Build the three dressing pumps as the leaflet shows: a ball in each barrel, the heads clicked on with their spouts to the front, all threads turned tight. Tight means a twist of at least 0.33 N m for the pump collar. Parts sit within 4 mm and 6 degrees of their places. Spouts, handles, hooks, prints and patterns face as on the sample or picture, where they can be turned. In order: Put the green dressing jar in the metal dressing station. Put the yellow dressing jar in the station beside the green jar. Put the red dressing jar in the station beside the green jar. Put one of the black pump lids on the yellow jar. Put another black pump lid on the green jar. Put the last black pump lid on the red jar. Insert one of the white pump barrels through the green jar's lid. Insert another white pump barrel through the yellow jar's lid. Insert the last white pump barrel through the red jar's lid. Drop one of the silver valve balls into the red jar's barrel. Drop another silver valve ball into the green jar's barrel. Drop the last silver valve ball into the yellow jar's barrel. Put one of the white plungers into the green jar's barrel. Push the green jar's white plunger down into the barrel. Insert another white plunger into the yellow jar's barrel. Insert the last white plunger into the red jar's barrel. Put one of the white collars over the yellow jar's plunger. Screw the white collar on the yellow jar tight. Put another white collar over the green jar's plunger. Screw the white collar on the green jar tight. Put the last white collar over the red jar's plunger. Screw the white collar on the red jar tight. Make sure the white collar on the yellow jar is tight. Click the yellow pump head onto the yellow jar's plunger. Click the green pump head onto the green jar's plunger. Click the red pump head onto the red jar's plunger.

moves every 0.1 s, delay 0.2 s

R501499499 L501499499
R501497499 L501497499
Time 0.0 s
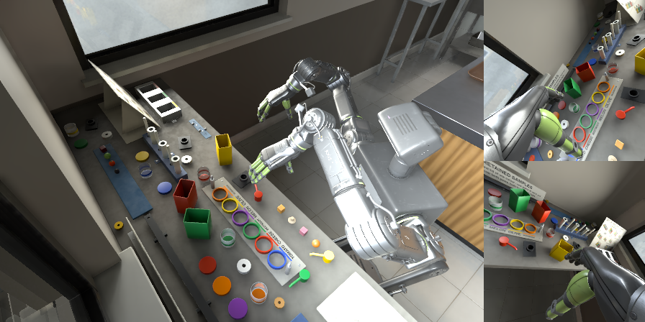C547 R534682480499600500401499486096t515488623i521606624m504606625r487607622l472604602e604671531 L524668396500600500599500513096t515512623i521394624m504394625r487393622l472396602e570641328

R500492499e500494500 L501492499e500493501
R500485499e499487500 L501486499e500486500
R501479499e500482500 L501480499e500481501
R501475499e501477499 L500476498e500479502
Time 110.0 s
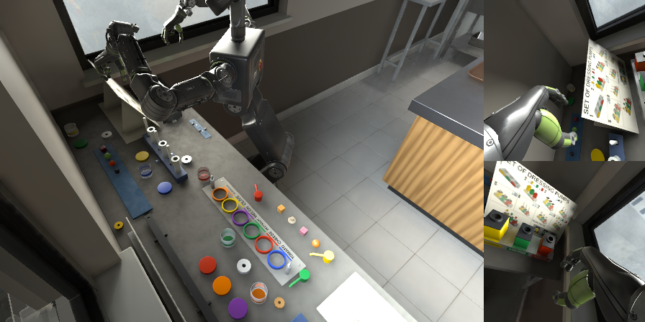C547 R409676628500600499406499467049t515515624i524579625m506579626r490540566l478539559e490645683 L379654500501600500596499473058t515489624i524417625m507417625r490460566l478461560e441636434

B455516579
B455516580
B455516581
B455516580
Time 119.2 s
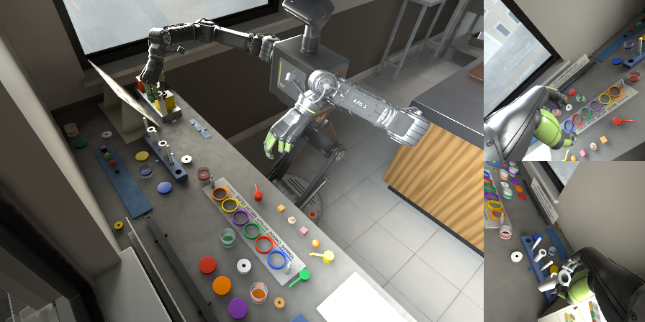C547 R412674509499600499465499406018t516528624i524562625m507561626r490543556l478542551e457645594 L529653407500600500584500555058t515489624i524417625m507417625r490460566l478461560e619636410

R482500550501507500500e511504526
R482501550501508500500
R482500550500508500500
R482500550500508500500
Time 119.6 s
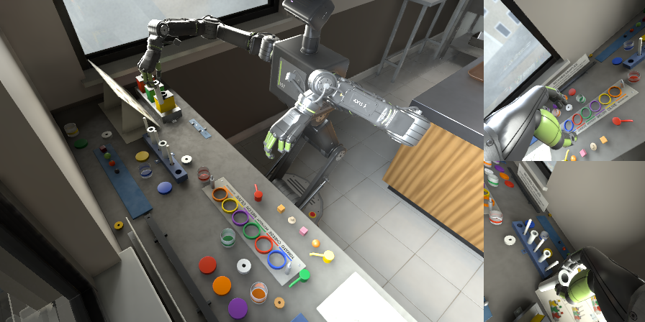C547 R404675531499600499454499411018t516528624i524562625m507561626r490543556l478542551e462647608 L529653407501600500584500555058t515489624i524417625m507417625r490460566l478461560e619636410

R482500550500508500500
R483501550501508500500
R483501549501508500500
R482500548500507500500
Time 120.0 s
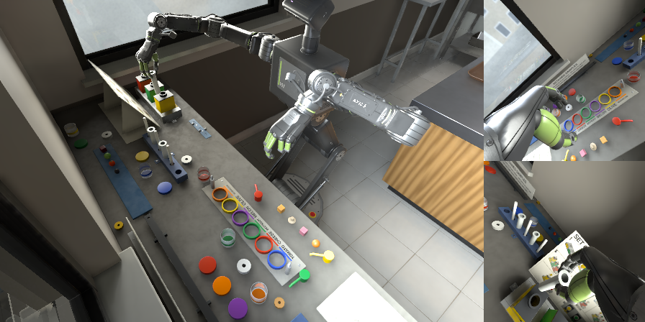C547 R396676553499600499444499417018t516528624i524562625m507561626r490543556l478542551e466650616 L529653407501600500584500555058t515489624i524417625m507417625r490460566l478461560e619636410

R483500546500507501500
R488502536501506501500
R493504525501504500500
R497502512
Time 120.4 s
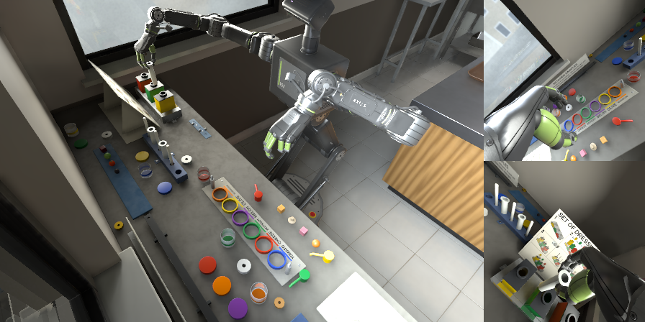C547 R388676574499600499435499424018t516528624i524562625m507561626r490543556l478542551e469651620 L529653407501600500584500555058t515489624i524417625m507417625r490460566l478461560e619636410

hold
R501498499
Re501495500
hold
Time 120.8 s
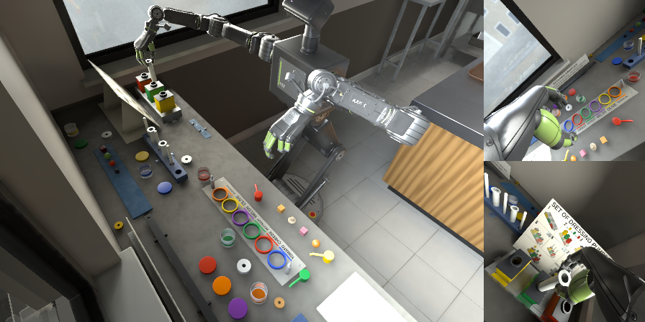C547 R385678581499600500432500427018t516528624i524562625m507561626r490543556l478542551e469651621 L529653407501600500584500555058t515489624i524417625m507417625r490460566l478461560e619636410

hold
hold
hold
hold
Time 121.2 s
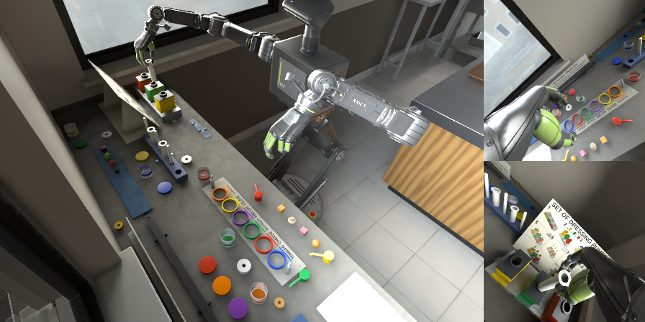C547 R385678581499600500432500427018t516528624i524562625m507561626r490543556l478542551e469650621 L529653407501600500584500555058t515489624i524417625m507417625r490460566l478461560e619636410

R502499499
R502499498
hold
R502498499
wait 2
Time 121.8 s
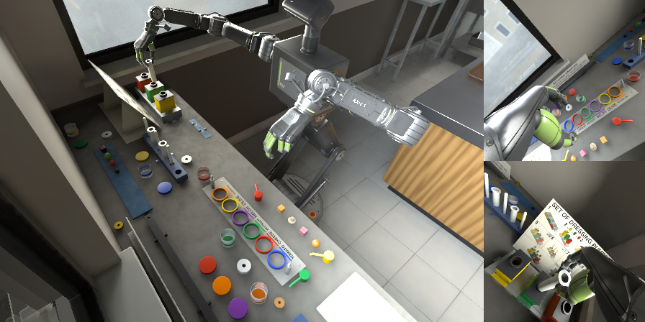C547 R386678581499600500432500427018t516528624i524562625m507561626r490543556l478542551e469650621 L529653407501600500584500555058t515489624i524417625m507417625r490460566l478461560e619636410

R501502500498500504500
R501505500498500506500
R501503500499500504500
hold
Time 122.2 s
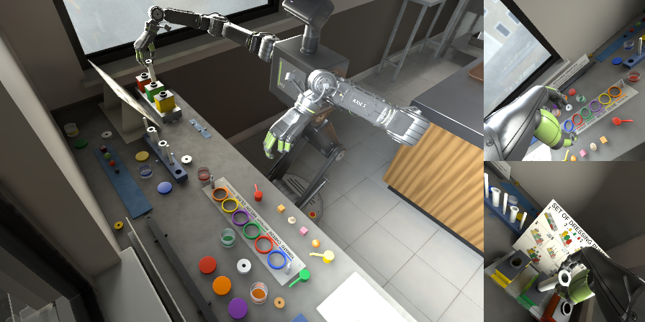C547 R385679580497600499432497427018t516528624i524562625m507561626r490543556l478542551e470651622 L529653407501600500584500555058t515489624i524417625m507417625r490460566l478461560e619636410

hold
hold
R502499500
hold
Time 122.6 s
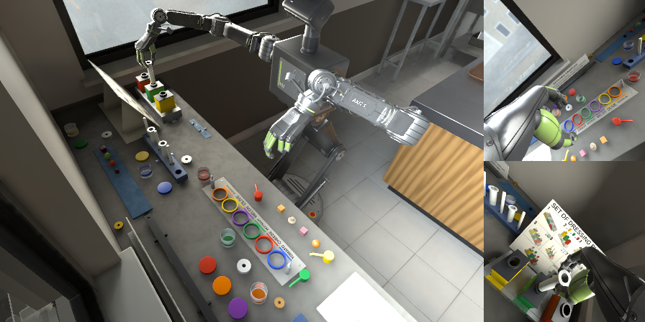C547 R385680580493600498432494427018t516528624i524562625m507561626r490543556l478542551e471652624 L529653407501600500584500555058t515489624i524417625m507417625r490460566l478461560e619636410

hold
hold
hold
R501499501
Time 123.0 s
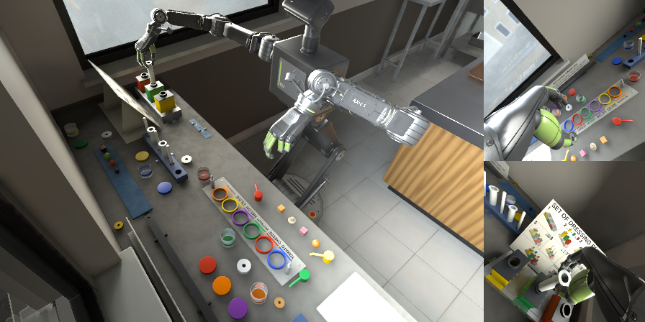C547 R385680580493600498432494427018t516528624i524562625m507561626r490543556l478542551e471652624 L529653407501600500584500555058t515489624i524417625m507417625r490460566l478461560e619636410

R500501501
hold
R501501500t502510498
R502501500
R502502500
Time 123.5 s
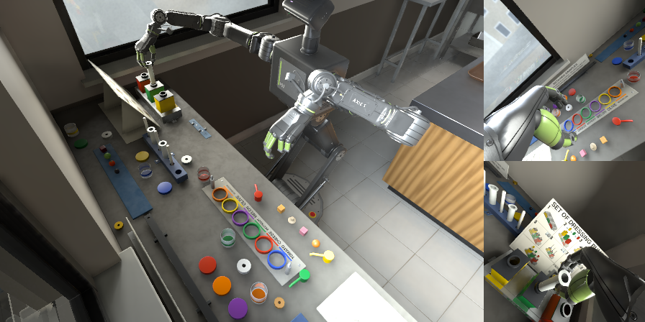C547 R385681581494600498432494427018t516528624i524562625m507561626r490543556l478542551e471652624 L529653407501600500584500555058t515489624i524417625m507417625r490460566l478461560e619636410

R502502500
R501503500t501508499i500496499m499495499
hold
Rt500508498
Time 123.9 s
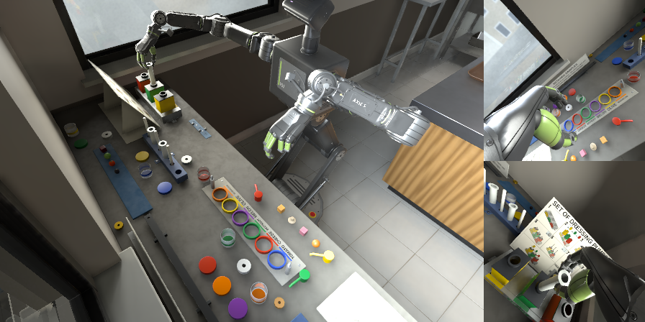C547 R385682581493600498432494427018t517528624i524562625m507561625r490543556l478542551e472652624 L529653407501600500584500555058t515489624i524417625m507417625r490460566l478461560e619636410

R502498500
hold
R502499500
R501506500
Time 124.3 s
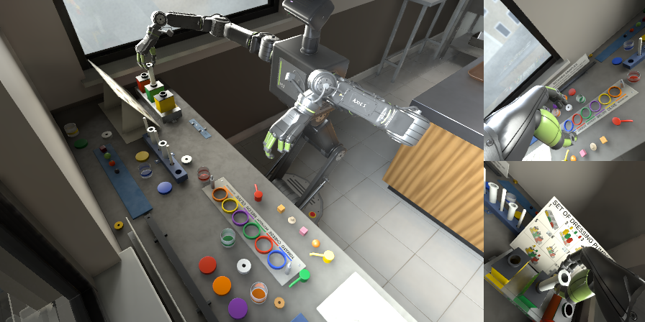C547 R385683581493600498432494427018t516528624i524562625m506561626r490543556l478542551e472652624 L529653407501600500584500555058t515489624i524417625m507417625r490460566l478461560e619636410

R501514500
R502519500
R502520500
R501521500
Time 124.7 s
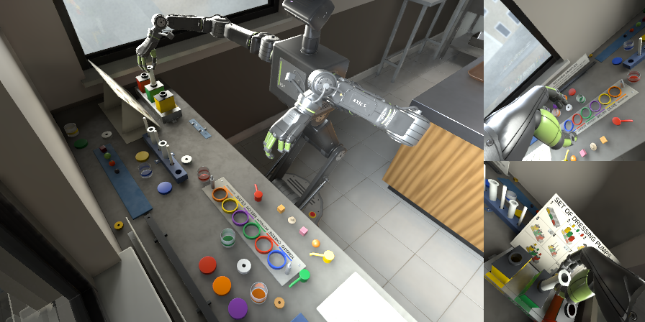C547 R385687581493600498432494427018t516528624i524562625m506561626r490543556l478542551e472653625 L529653407501600500584500555058t515489624i524417625m507417625r490460566l478461560e619636410

R501521500
R502521500
R502520500
R501520500
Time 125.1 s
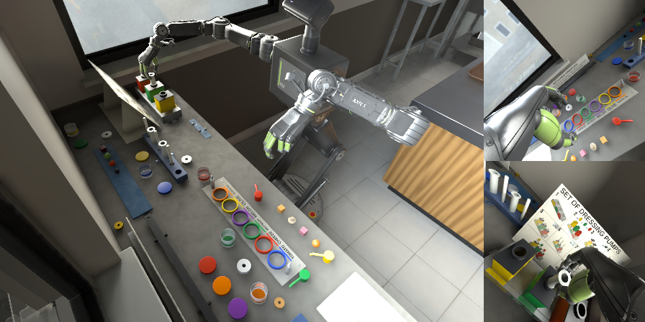C547 R385697581493600498432494427018t516528624i524562625m506561626r490543556l478542551e473656626 L529653407501600500584500555058t515489624i524417625m507417625r490460566l478461560e619636410

R501518500
hold
R502504501500500499500t500509498i499495498
R501501501t500510498m500495498
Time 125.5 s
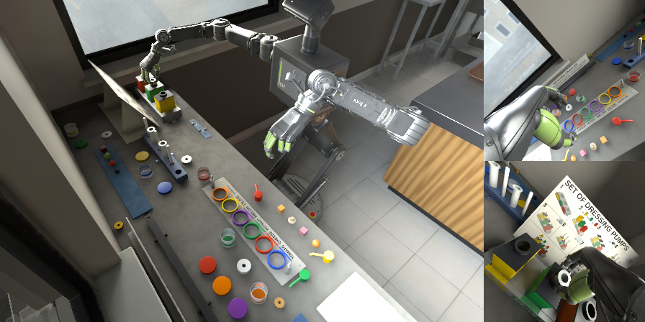C547 R385704581493600498432493427018t516528624i524562625m506561626r490543556l478542551e473657626 L529653407500600500584500555058t515489624i524417625m507417625r490460566l478461560e619636410

R501498501t501511497i499494498
Rm500494498
R501498500
Rt500510498i499495499m500495498
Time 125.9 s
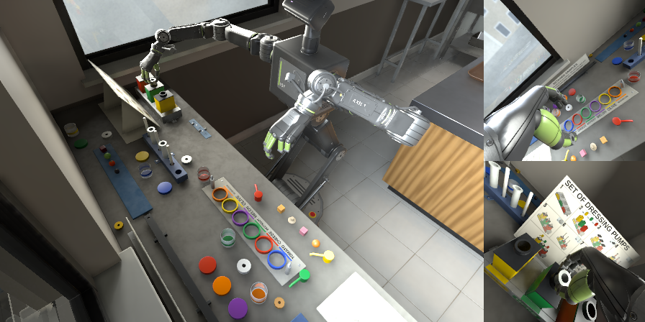C547 R385703581494600498432494427017t516529624i524561625m506561626r490543556l478542551e473657626 L529653407501600500584500555058t515489624i524417625m507417625r490460566l478461560e619636410

Rt500507499i499496499m500496498
Rt500505499i499497499m500497499
Rt500502500i500499500m500499500
R501499500t500499500i500501500m500501500
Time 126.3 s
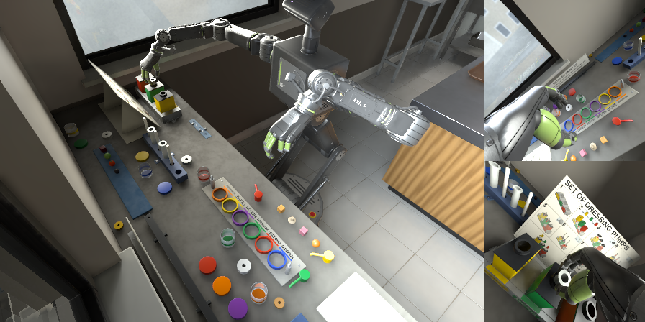C547 R385703581494600498432494427018t516528624i524561625m506561626r490543556l478542551e473657626 L529653407501600500584500555058t515489624i524417625m507417625r490460566l478461560e619636410

Rt500497500i500503500m500503500
Rt500496500i500505500m500505500
Rt500486499i500515500m500519499r500498503l500499504
Rt500488500m500520499r500496505l500499503
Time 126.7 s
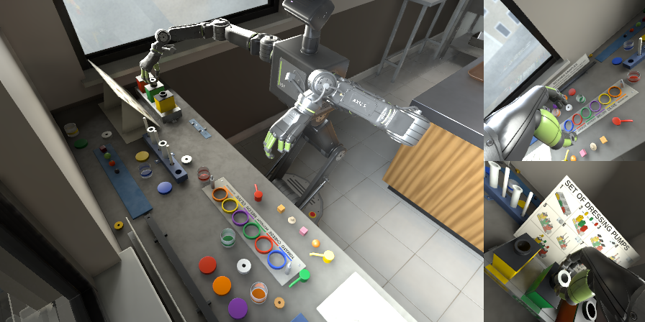C547 R385703581494600498432494427022t516526624i524564625m506563626r490543556l478542551e473657626 L529653407501600500584500555058t515489624i524417625m507417625r490460566l478461560e619636410

Rt500493500m500512499r500499505l501498505
Rt499500500i499503500m500501500r500499503l500500503
Rr500500502l500500503
Rt500501500m500497500r500500502l500500502
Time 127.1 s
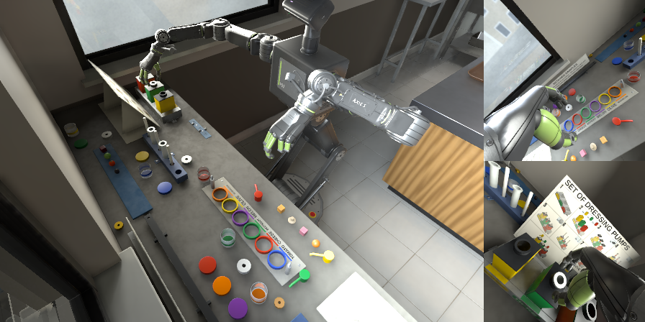C547 R385704581494600498432494427050t515514624i524577625m506581625r490541561l478540555e473658626 L529653407501600500584500555058t515489624i524417625m507417625r490460566l478461560e619636410

Rr500500502
Rr500500502l500500501
R502493499r500500502l500500501
R503484496r500500502
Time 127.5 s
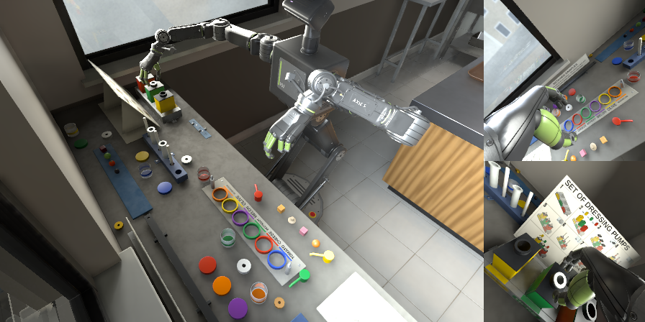C547 R385704581494600498432494427047t515515624i523578625m506578625r490541563l478540558e473657626 L529653407501600500584500555058t515489624i524417625m507417625r490460566l478461560e619636410

R506480484501498500500r500500502
R511483467501495500500l501499501
R515489456501494500500
R516494451500493499500e491495487
